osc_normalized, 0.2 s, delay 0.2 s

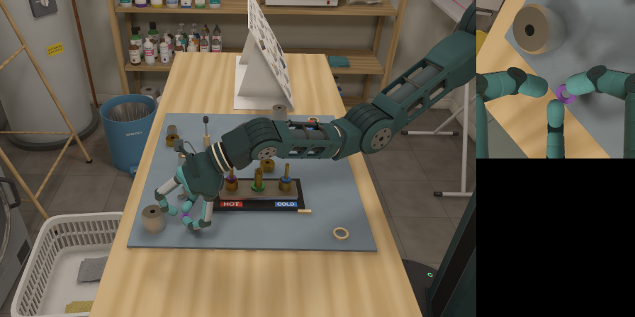R 658 416 55, 40 19 -90, -82 -37 -44, 21, tips 0 -18 135, 18 10 136, -16 9 137. Base. Camera 390 1001 680, 19 -78 -60, -97 -25 1

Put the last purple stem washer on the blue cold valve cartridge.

[-0.200, -0.194, 0.082, -0.005, 0.000, -0.143, 0.91, 0.000, 0.000, 0.000, 0.000, 0.000, 0.000, 0.000, 0.000, 0.000, 0.000, 0.000, 0.000]
